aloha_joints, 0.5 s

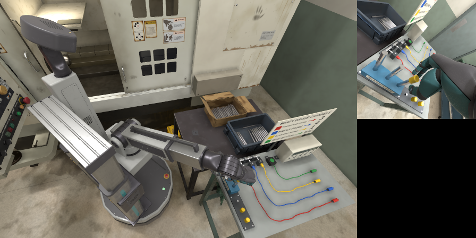R joints 84 111 135 23 -82 -46, 200 -639 231, -5 -7 -100, 81 -59 0, 29, tips 14 26 122, 24 70 123, 7 70 123, -8 30 75, -18 31 67. Torso joints 408. Base. Camera -235 -574 1020, 53 38 -76, 62 -79 3
[1.460, 1.943, 0.135, 0.408, -1.428, -0.806, 0.31, 0.014, 0.026, 0.122, 0.024, 0.070, 0.123, 0.007, 0.070, 0.123, -0.008, 0.030, 0.075, -0.018, 0.031, 0.067, 0.408, 0.000, 0.000, 0.000]

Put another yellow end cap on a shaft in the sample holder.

[1.491, 1.971, 0.166, 0.424, -1.462, -0.792, 0.31, 0.014, 0.025, 0.122, 0.024, 0.069, 0.123, 0.007, 0.069, 0.123, -0.008, 0.031, 0.078, -0.018, 0.032, 0.071, 0.408, 0.000, 0.000, 0.000]
